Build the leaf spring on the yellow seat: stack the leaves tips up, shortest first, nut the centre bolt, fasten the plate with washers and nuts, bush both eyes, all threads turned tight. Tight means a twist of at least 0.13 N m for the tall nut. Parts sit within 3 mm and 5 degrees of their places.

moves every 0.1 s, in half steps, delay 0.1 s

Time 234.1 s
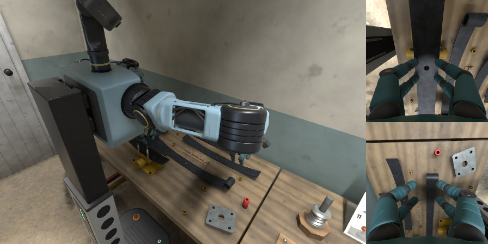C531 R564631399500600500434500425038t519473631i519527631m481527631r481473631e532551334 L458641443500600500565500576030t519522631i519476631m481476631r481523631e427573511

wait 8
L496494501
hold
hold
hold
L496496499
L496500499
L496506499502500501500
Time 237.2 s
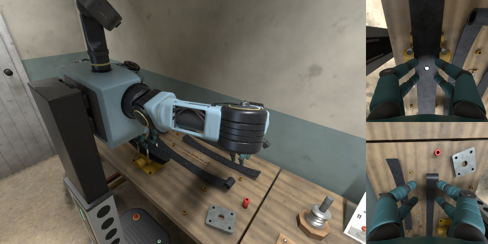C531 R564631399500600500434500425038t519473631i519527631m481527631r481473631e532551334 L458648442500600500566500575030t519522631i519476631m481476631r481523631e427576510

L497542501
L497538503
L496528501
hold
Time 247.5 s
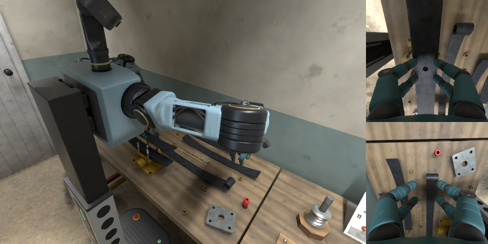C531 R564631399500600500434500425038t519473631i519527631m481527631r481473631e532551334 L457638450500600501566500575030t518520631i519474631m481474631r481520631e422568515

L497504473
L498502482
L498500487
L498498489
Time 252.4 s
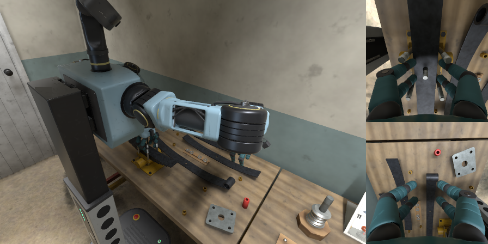C531 R564631399500600500434500425038t519473631i519527631m481527631r481473631e532551334 L458655443499600500565500576043t518531631i519471631m481471631r481530631e427578510

L495436507t500495500r500495500
L493420519t500495500
L490426554t500495500i500505500m500504500r500495500
L483442591t500495500i500504500m500504500r500495500
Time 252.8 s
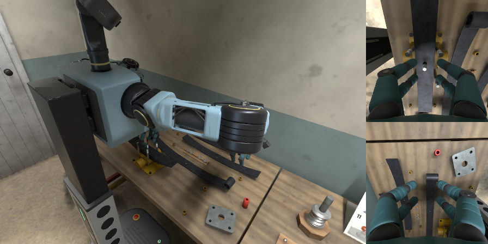C531 R564631399500600500434500425038t519473631i519527631m481527631r481473631e532551334 L458647444500600500565500576036t518527631i519474631m481473631r481527631e426573511

L476462619t500496499i500506499m500506499r500494499
L467472630t500489497i500518495m500518495r500482495
L462478633t500496499i500505499m500505499r500495499
L458480632t500502501i500497501m500498501r500503501
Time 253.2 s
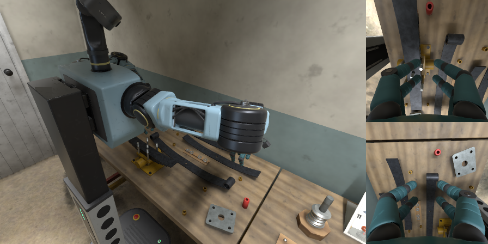C531 R564631399500600500434500425038t519473631i519527631m481527631r481473631e532551334 L454638463500600499565500576017t518518630i519484629m481484629r481516629e410566520

L453482630
L446482630r500506502e359478497
L441482628
L435482626
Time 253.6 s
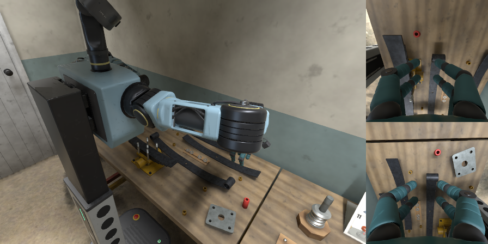C531 R564631399500600500434500425038t519473631i519527631m481527631r481473631e532551334 L447635483500600499565500576027t518522631i519479631m481479631r481521631e386562523

L428482621
L421482617
L414480612502500501500
L409478608
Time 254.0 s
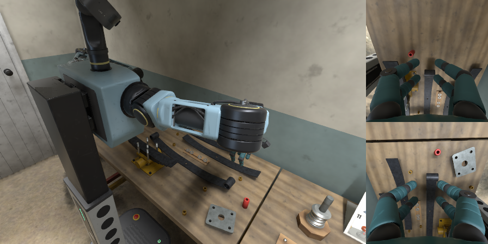C531 R564631399500600500434500425038t519473631i519527631m481527631r481473631e532551334 L438633500500600499565500576028t518522631i519478631m481478631r481522631e365561518

L404478604
L401476601
L400476599
L401476597
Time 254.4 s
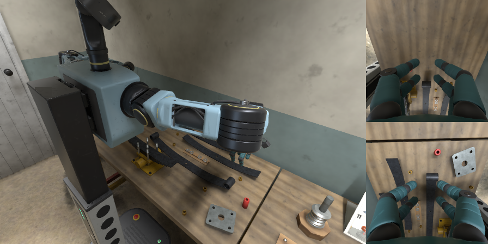C531 R564631399500600500434500425038t519473631i519527631m481527631r481473631e532551334 L422629519501600499565500576028t518522631i519478631m481478631r481522631e348563508

L403478595
L411480592e466512463
L426484578e481510476
L447488562e490510486
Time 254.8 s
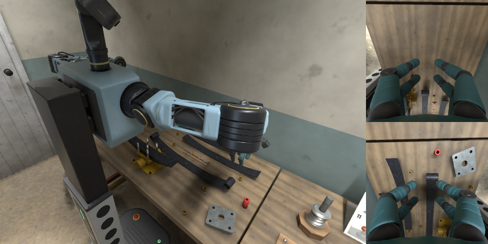C531 R564631399500600500434500425038t519473631i519527631m481527631r481473631e532551334 L407625534501600500565500576028t518522631i519478631m481478631r481522631e339564500

L467492539
L483496519
hold
hold
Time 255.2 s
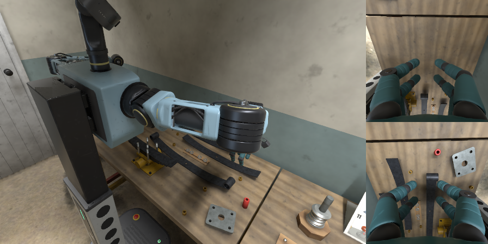C531 R564631399500600500434500425038t519473631i519527631m481527631r481473631e532551334 L402624541500600500565500576028t518522631i519478631m481478631r481522631e338566499

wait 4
L501498498
hold
hold
hold
L499500497 B501500500
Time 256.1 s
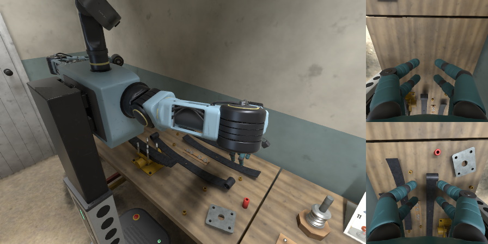C531 R564631399500600500434500425038t519473631i519527631m481527631r481473631e532551334 L402624541500600500565500576028t518522631i519478631m481478631r481522631e338566499

B508500500
B521500500
B532499500
B536499500
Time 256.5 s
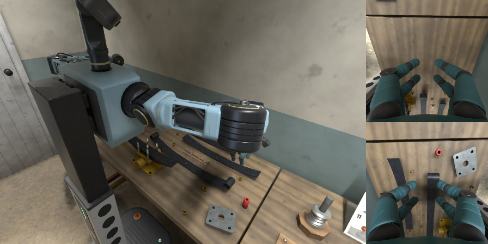C531 R564630400501600500434501425038t519473631i519527631m481527631r481473631e534551336 L403624541500600500565500576028t518522631i519478631m481478631r481522631e341566502

B530500500
B517500500
hold
hold
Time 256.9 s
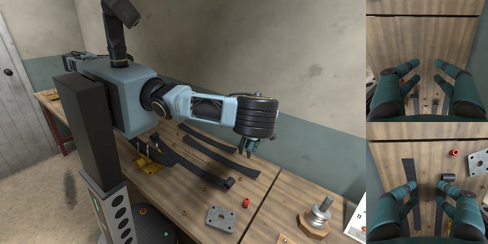C531 R576632412500600499434499425038t519473631i519527631m481527631r481473631e542551345 L414625554499600499565501576028t518522631i519478631m481478631r481522631e348566510

hold
hold
hold
hold
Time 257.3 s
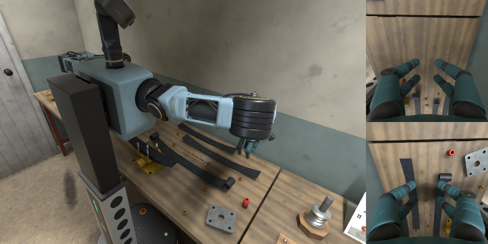C531 R573630409501600501434501425038t519473631i519527631m481527631r481473631e542551345 L411623551500600501565499576028t518522631i519478631m481478631r481522631e348566510

hold
hold
hold
hold
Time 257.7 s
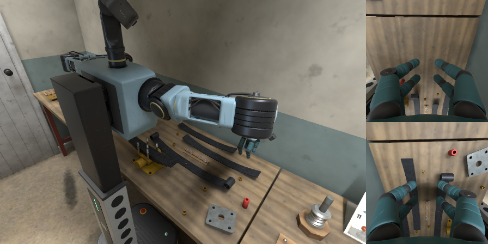C531 R574631410500600500434500425038t519473631i519527631m481527631r481473631e542551345 L412624552500600500565500576028t518522631i519478631m481478631r481522631e348566510

hold
R494506517
R487514536
R474528567
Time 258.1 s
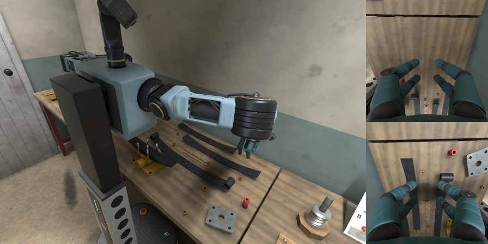C531 R574631411500600500434500425038t519473631i519527631m481527631r481473631e542552345 L413624552500600500565500576028t518522631i519478631m481478631r481522631e348566510

R468540593
R462548614500500500500
R460552626
R456554633
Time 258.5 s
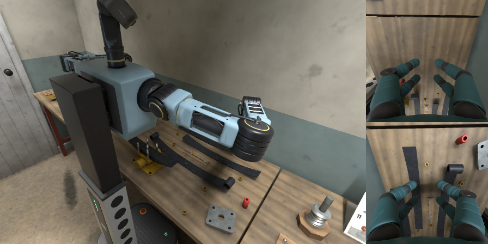C531 R570636423500600500434500425038t519473631i519527631m481527631r481473631e546574351 L412624552500600500565500576028t518522631i519478631m481478631r481522631e348566510

R453554636501498498500
R451556635
R450556633
R450558631
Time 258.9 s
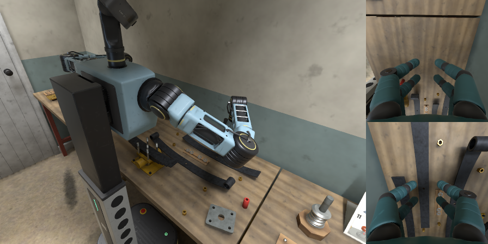C531 R564644442499600499434499425038t519473631i519527631m481527631r481473631e547596370 L413624552500600500565500576028t518522631i519478631m481478631r481522631e348566510

R451558629
R451560629
R451560629
R450560626503498499500
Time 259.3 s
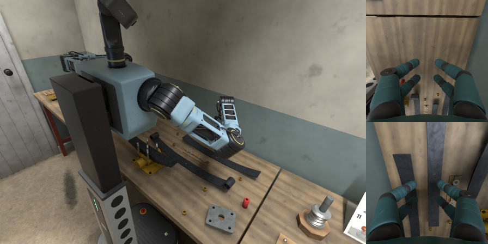C531 R556654463499600499434499424038t519473631i519527631m481527631r481473631e544605390 L412624552500600500565500576028t518522631i519478631m481478631r481522631e348566510

R448560624
R445560621
R448556613503498497500
R454546594
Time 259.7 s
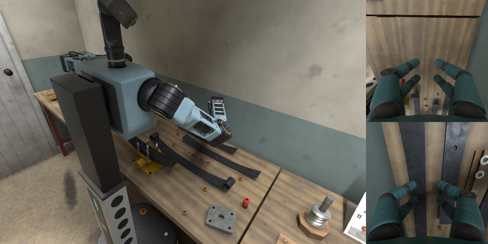C531 R547665486499600499435498424038t519473631i519527631m481527631r481473631e537607410 L412624552500600500565500576028t518522631i519478631m481478631r481522631e348566510

R465536570
R479520541
R492510518
hold
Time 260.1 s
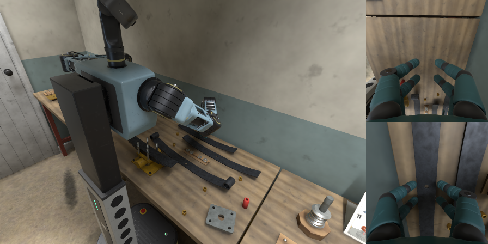C531 R540672499499600499436499424038t519473631i519527631m481527631r481473631e529605424 L412624552500600500565500576028t518522631i519478631m481478631r481522631e348566510

hold
hold
hold
hold
R499510496
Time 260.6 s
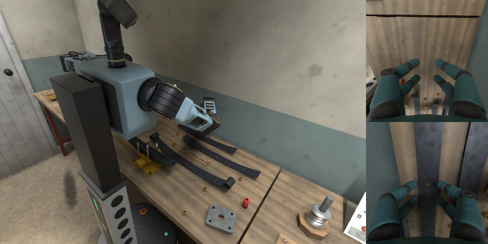C531 R540672500500600500436500424038t519473631i519527631m481527631r481473631e529605425 L412624552500600500565500576028t518522631i519478631m481478631r481522631e348566510

R499522496
R498530493500502500500
R498530493
R499528496
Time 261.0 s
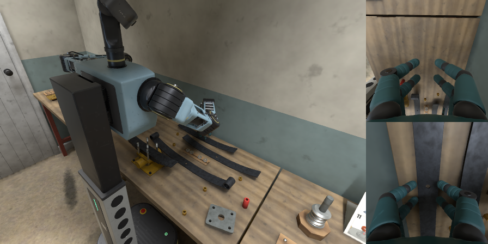C531 R540675500500600500435500424038t519473631i519527631m481527631r481473631e528606425 L412624552500600500565500576028t518522631i519478631m481478631r481522631e348566510

R499526496
hold
hold
Rt500505500i500495500m500495500r500505500
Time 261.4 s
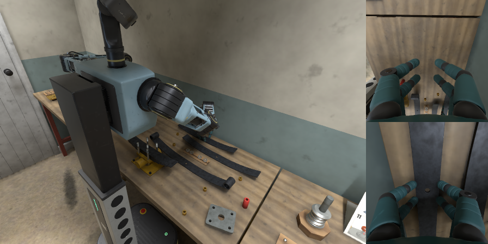C531 R540678500500600500435500424038t519473631i519527631m481527631r481473631e527606426 L412624552500600500565500576028t518522631i519478631m481478631r481522631e348566510

R501508498
hold
Rt500506500i500495500m500495500r500506500
Rt500506500i500495500m500495500r500506500
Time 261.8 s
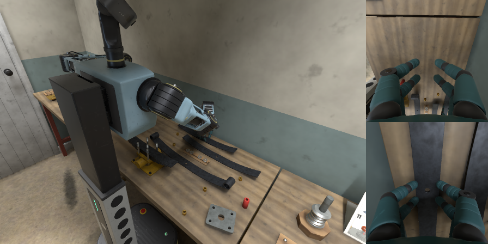C531 R540678500500600500435500424034t519475631i519525631m481525631r481475631e527606426 L412624552500600500565500576028t518522631i519478631m481478631r481522631e348566510

Rt500506500i500499500m500499500
Rt500501500r500506500
Rt500507497i500490497m500490497r500510497
Rt500517493i500473490m500473490r500525489
Rt500527487i500460479m500460479r500538478
Rt500529485i500457476m500457476r500541475
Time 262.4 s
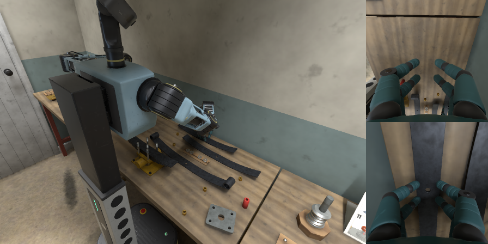C531 R540678500500600500435500424030t519479631i519525631m481525631r481479631e527606426 L412624552500600500565500576028t518522631i519478631m481478631r481522631e348566510

hold
R499512496
hold
R499510496t500529486
hold
R499508496
hold
R499510496
R499508496
R499506496
R499502496
R499494496
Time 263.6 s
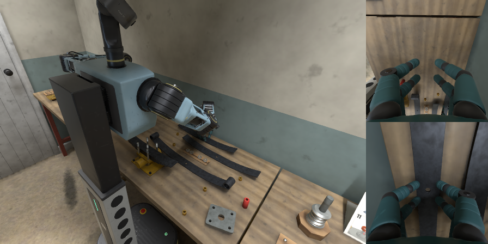C531 R540678500500600500435500424030t519479631i519525631m481525631r481479631e527606426 L412624552500600500565500576028t518522631i519478631m481478631r481522631e348566510

R499478496
R499456496
R499418496
R499384496e527482488
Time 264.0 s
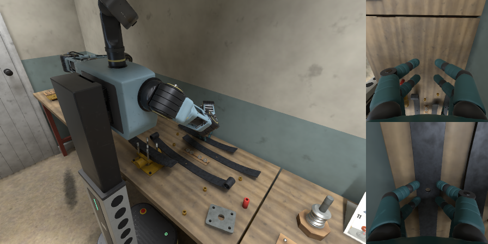C531 R540677500500600500435500424030t519479631i519525631m481525631r481479631e528606425 L413624553500600500565500576028t518522631i519478631m481478631r481522631e348566510

R499356497e528476493
R499346497e527470501
R501342498
R501344498e531448513
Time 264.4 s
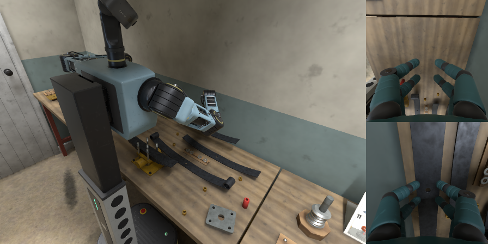C531 R540658499500600500435500424030t519479631i519525631m481525631r481479631e532603423 L412624552500600500565500576028t518522631i519478631m481478631r481522631e348566510

R501348498e540430514
R499354496e544416513
R499376496e540418512
R499404496e531430509
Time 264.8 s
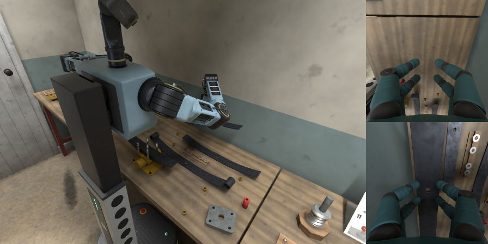C531 R540635500500600500435501424030t519479631i519525631m481525631r481479631e538595424 L412624552500600500565500576028t518522631i519478631m481478631r481522631e348566510

R499438496e518452508
Re509472505
hold
hold
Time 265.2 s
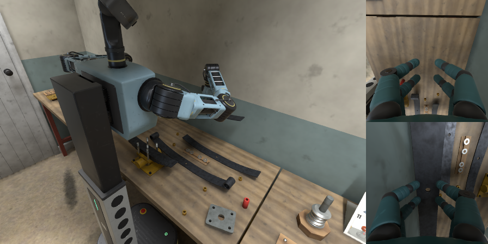C531 R540623500500600500435500424030t519479631i519525631m481525631r481479631e542586425 L412624552500600500565500576028t518522631i519478631m481478631r481522631e348566510

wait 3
R499492496
hold
hold
B496500500
B484499500
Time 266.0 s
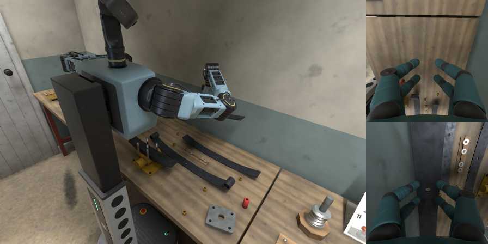C531 R540623500500600500435500424030t519479631i519525631m481525631r481479631e543586425 L412624552500600500565500576028t518522631i519478631m481478631r481522631e348566510

B470499500
B462498500
R491484484 B467498499
B481499499
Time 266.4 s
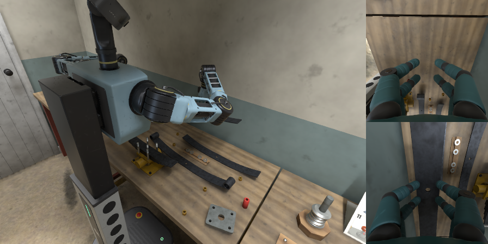C531 R534623492500600500435500424030t519479631i519525631m481525631r481479631e537586416 L406624545500600500565500576028t518522631i519478631m481478631r481522631e341566501

hold
hold
hold
hold
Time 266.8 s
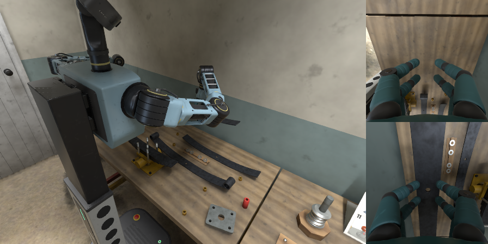C531 R532624488500600500435500424030t519479631i519525631m481525631r481479631e533585413 L404625542500600500566501576028t518522631i519478631m481478631r481522631e339566499

hold
hold
hold
hold
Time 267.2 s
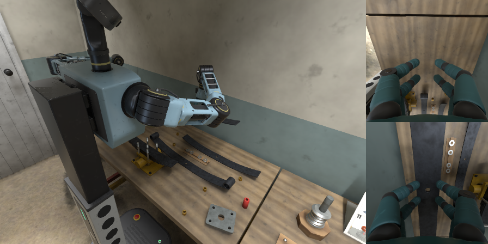C531 R530622487500600500435500424030t519479631i519525631m481525631r481479631e534586412 L403624540500600500565500576028t518522631i519478631m481478631r481522631e339566498

hold
hold
hold
hold
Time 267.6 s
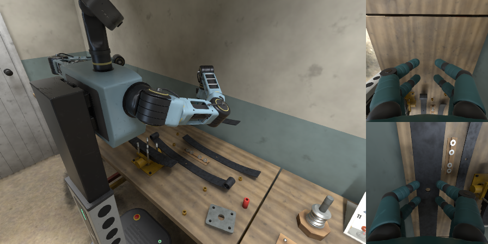C531 R531623488500600500435500424030t519479631i519525631m481525631r481479631e533586413 L404624541500600500565500576028t518522631i519478631m481478631r481522631e339566498

hold
R485490488e504496495
R469490479e513490486
R439494462e522486472
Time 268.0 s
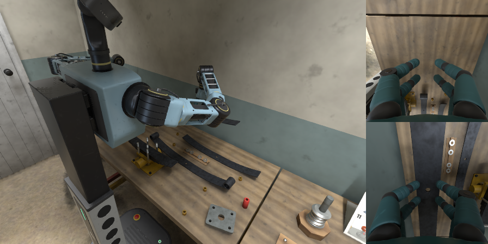C531 R530623487500600500435500424030t519479631i519525631m481525631r481479631e534586412 L403624541500600500565500576028t518522631i519478631m481478631r481522631e339566498

R415500445e527484465
R396508432e527480465
R386514427e522486467
R381520423e512500477
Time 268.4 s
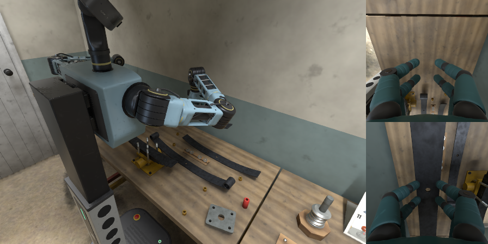C531 R520623481501600501434501424030t519479631i519525631m481525631r481479631e537584407 L403624541500600500565500576028t518522631i519478631m481478631r481522631e339566498

R379520422e503514484
R379522422e494526492
R381522423e490528499
R380522425e489518509
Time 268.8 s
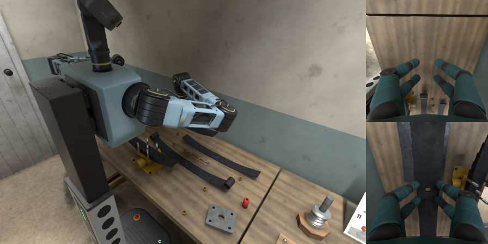C531 R498628468501600501434501425030t519479631i519525631m481525631r481479631e539585404 L403624541500600500565500576028t518522631i519478631m481478631r481522631e339566498

R380522425e487508519
R384524426e483510524
R390524428e476520528
R400522434e471528528
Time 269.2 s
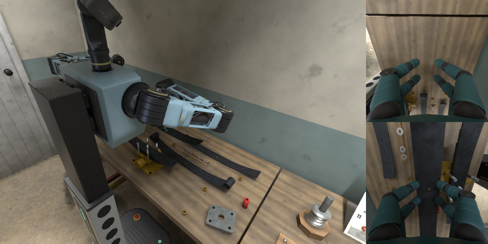C531 R480633457501600501434501425030t519479631i519525631m481525631r481479631e537588406 L403624541500600500565500576028t518522631i519478631m481478631r481522631e339566498

R408520441e469530529
R420518449e469526527
R433516456e475510529
R447512465e484494528
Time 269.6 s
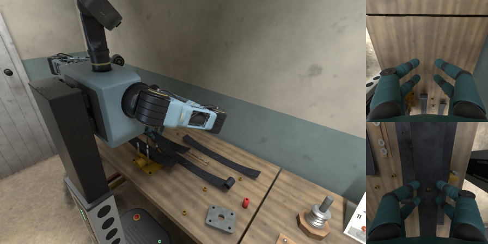C531 R466637448501600500434501425030t519479631i519525631m481525631r481479631e532592410 L403624541500600500565500576028t518522631i519478631m481478631r481522631e339566498

R457508470e487492525
R469504479e489496519
R479502482e490502511
R484500486e493504508
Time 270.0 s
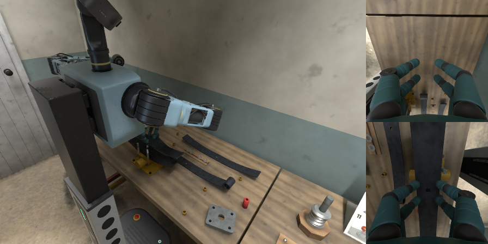C531 R459640444500600500435500424030t519479631i519525631m481525631r481479631e529592414 L403624541500600500565500576028t518522631i519478631m481478631r481522631e339566499

R489498490e494502506
R492496493e496500505
Re497500503
hold
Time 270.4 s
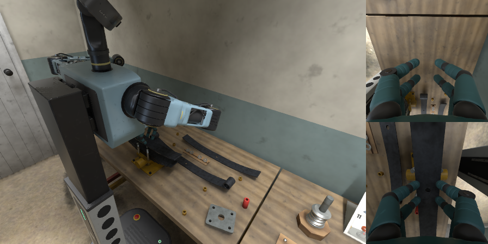C531 R457640443500600500435500424030t519479631i519525631m481525631r481479631e528593415 L403624541500600500565500576028t518522631i519478631m481478631r481522631e339566499

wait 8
R501494498
hold
hold
R501498498
R503502499500502500500
R504506499
